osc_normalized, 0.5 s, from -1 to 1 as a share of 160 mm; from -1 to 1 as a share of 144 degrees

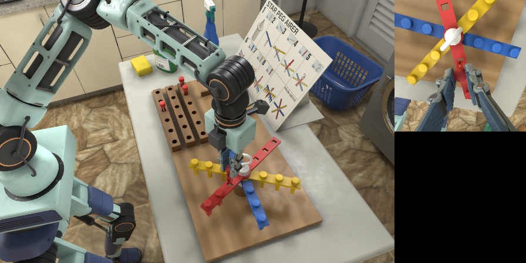R 527 -93 199, 0 0 -100, 56 -83 0, 19. Base. Camera 419 -509 843, 6 65 -76, 98 -18 -8

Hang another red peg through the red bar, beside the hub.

[-0.003, 0.003, -0.054, 0.001, 0.001, -0.001, 1.00, 0.000, 0.000, 0.000]
